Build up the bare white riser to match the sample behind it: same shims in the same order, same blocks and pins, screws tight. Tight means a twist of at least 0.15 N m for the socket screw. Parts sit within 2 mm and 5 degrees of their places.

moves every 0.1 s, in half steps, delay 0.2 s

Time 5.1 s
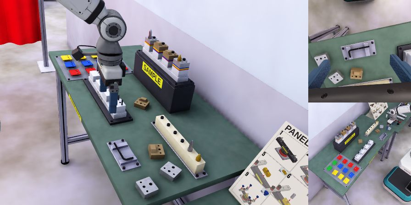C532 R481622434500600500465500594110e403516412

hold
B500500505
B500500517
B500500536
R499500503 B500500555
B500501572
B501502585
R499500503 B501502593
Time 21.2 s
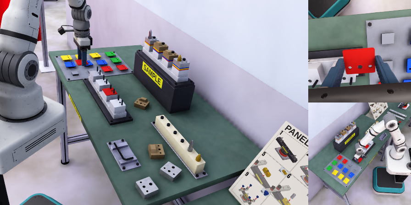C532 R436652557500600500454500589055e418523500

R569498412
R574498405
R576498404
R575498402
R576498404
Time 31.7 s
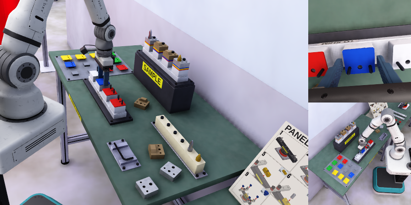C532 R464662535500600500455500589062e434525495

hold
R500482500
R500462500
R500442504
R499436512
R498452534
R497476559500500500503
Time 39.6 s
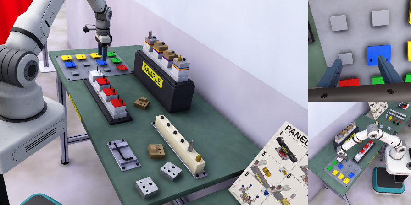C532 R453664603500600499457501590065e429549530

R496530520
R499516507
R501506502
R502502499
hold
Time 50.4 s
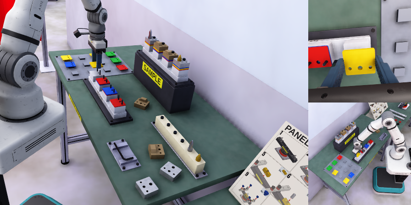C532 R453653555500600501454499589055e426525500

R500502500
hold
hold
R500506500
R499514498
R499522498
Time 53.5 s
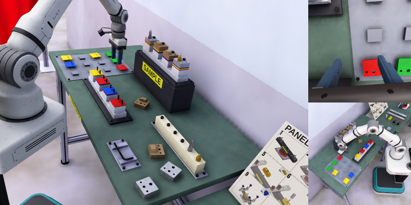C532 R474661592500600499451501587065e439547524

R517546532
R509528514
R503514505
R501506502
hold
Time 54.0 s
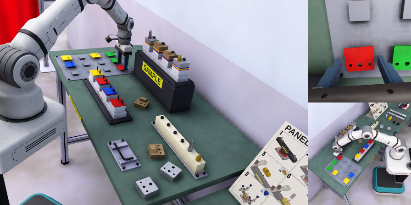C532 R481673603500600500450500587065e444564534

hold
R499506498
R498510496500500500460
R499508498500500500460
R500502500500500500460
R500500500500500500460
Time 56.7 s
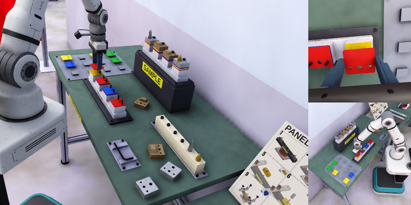C532 R454654555500600500454500589055e426525500

hold
R500508500
R498518501
R498526501500502500500
R500526500
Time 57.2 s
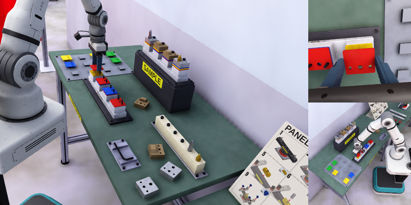C532 R453656555500600500454500589055e427526501

R500520500
R500514500500500500510
R500506500500500500507
hold
hold
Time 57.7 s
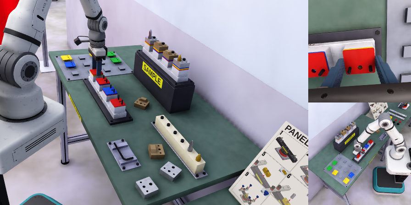C532 R453661555500600500455500589058e428528505

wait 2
R500482500
R500464500
R495448503
R490444511
R478462528
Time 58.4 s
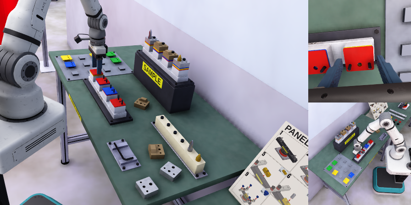C532 R453657555500600500455500589062e427527502

R462490545500500500503
R442514565
R431526582
R424532587
R422532588
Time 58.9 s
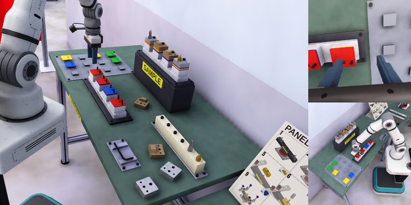C532 R445651565500600500455500589065e422526504

R421532591
R421532591
R421532591
R423532590
R425534585
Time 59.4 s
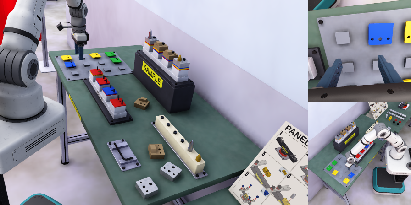C532 R424659589500600499455501589065e414538522

R431536579
R447536561
R467534538
R484524519
R495514507
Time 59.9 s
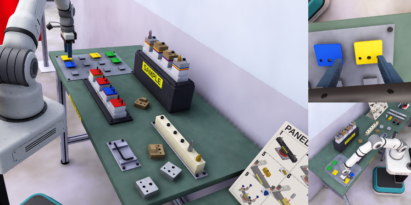C532 R405669611500600499455501589065e404554537

R498508501
R500502500
hold
hold
hold
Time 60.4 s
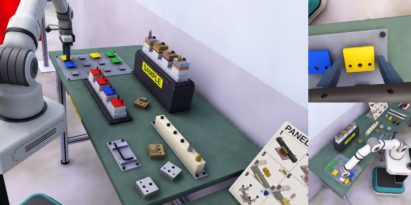C532 R403673614500600500455500589065e403558540

R500508500500498500500
R499514498500498500460
R499512498500500500460
R499504498500500500460
hold
R500498500500500500460
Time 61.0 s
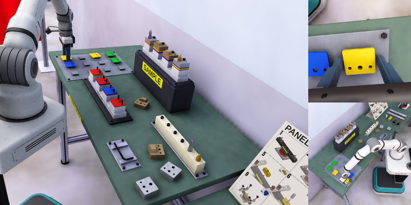C532 R403675613500600500454500589060e403559540

R500498500500500500490
R500496500500500500490
R501484497500500500490
R505468496
R514456482
R527454465
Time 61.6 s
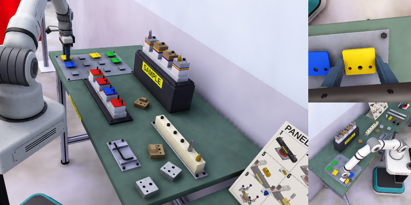C532 R403673613500600500454500589055e403558540

R547460440
R562468422
R569472412
R570472411
R570470411
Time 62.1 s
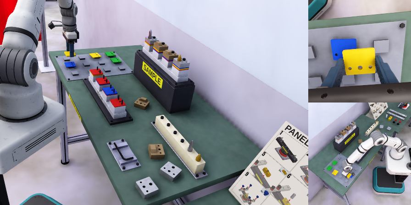C532 R413663601500600500454500589055e408545530

R571470408
R571472408
R571476408
R571480408
R573484407
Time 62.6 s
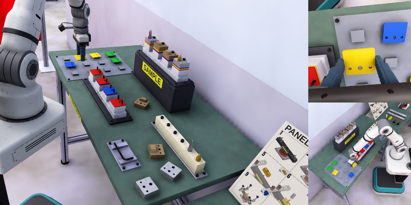C532 R432655576500600500454499589055e417531512

R573488407
R574492409
R570496411
R565500418
R551506436
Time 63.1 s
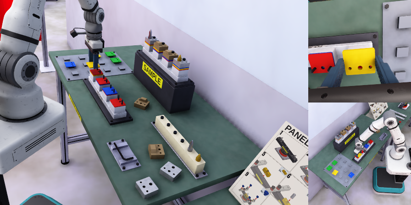C532 R452652550500600500454500589055e424523496

R535512457
R521512479
R509510491
hold
R500502500
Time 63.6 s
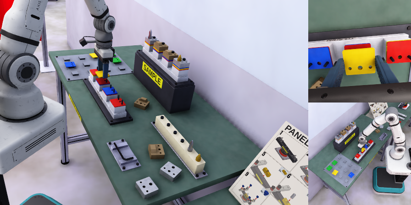C532 R463653535500600500454500589055e430521490

hold
hold
hold
R500508500
R501516502
R501524502
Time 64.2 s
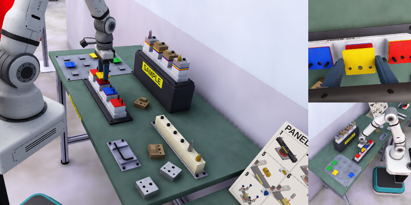C532 R464654535500600500454500589055e430522490

R500524500
R500520500
R500514500500500500510
R500506500500500500507
hold
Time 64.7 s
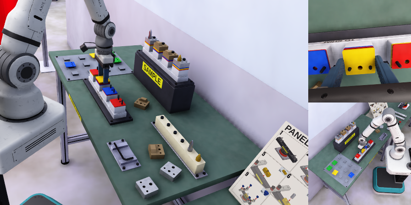C532 R464660535500600500454500589055e433524494

hold
R500500500
hold
hold
hold
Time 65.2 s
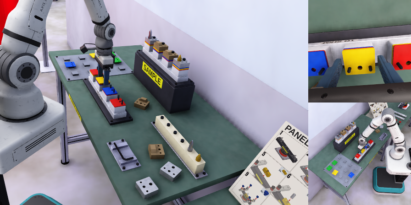C532 R464661535500600500454500589065e433524494

hold
R500480500
R499460503
R497446508
R495444522500500500503
R487466551500498500500
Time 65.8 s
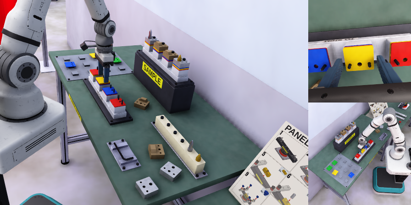C532 R464656535500600500454500589062e431522492

R479492577
R473508601500496500500
R470512618
R466516623501496502500
R466520625501496502500
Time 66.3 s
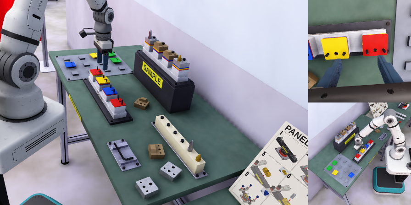C532 R460649552501600500453500588065e428523496

R468524624502496499500
R467528622502496499500
R467530622501494502500
R469534621
R469534621502496499500
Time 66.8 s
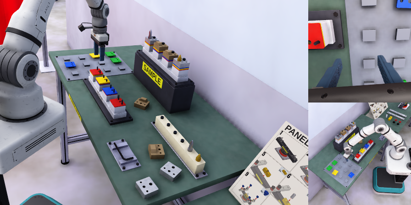C532 R451655585501600499449501586065e426537518

R468534619502496499500
R469536617503496501500
R473538610503496501500
R477538586
R486538558502498499500
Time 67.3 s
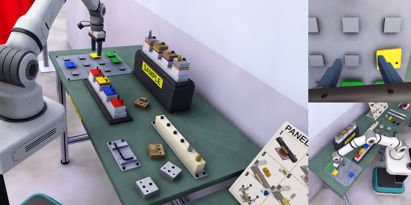C532 R443664618500600499446501584065e423561539

R494528529
R499516512
R501506502
hold
hold
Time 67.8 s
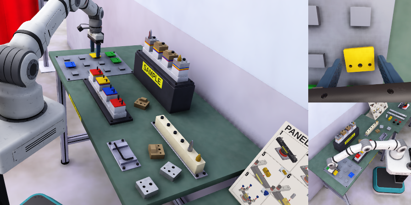C532 R439672632500600500445501583065e422578548

R500500500
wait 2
R500506500
R502514499500500500460
R502510499500500500460
R500504500500500500460
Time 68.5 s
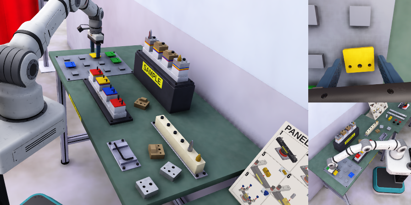C532 R439673632500600500445500583065e422579548

R499500498500500500460
R499496498500500500490
R501482497500500500490
R502466495500500500490
R508454479
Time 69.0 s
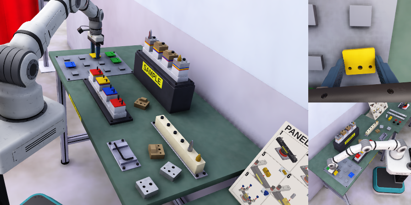C532 R439674632500600500445500583055e422579548

R514452456
R525458426500502500500
R533468402
R538472389498502501500
R539472386498502501500
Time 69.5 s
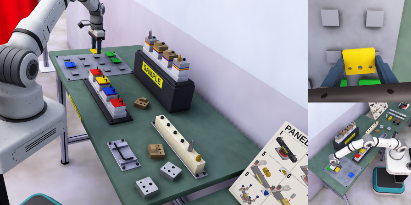C532 R442664623500600501445500584055e423564541

R539472386498504501500
R538472384
R538472384498502501500
R539474386499504498500
R541480385
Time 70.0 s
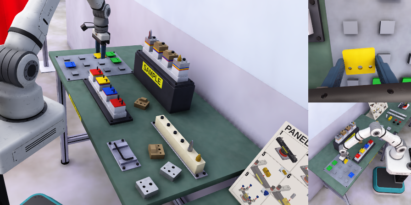C532 R453657592500600501447499585055e428541522

R540486384498502501500
R540490384498504501500
R540494384
R540496384
R541496383498502501500
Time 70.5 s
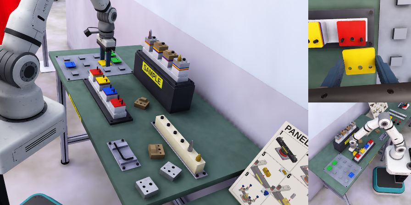C532 R463652560500600501450499586055e431528502

R542496384498504501500
R541498385499504498500
R540498384
R541498383497502499500
R541498387498504501500
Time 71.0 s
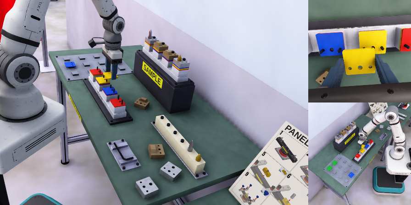C532 R473651528500600501452499588055e433521485

R539500395
R529506417497502499500
R522512443
R514514469
R507512488
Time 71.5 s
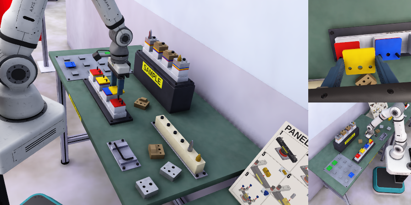C532 R483652499500600501454499589055e435518472

hold
R500502500
hold
hold
hold
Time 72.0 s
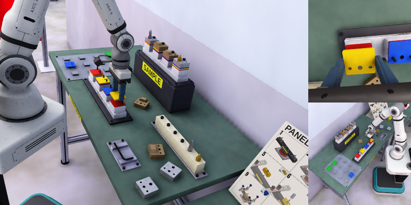C532 R484654495500600500454500589055e437519472

R503508501
R503518501
R502526499
R500528500
R500524500
R500516500500502500510
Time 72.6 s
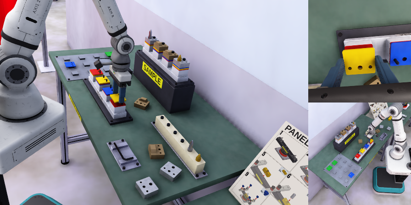C532 R485658495500600500454500589055e441520473

R500506500500502500507
hold
hold
hold
hold
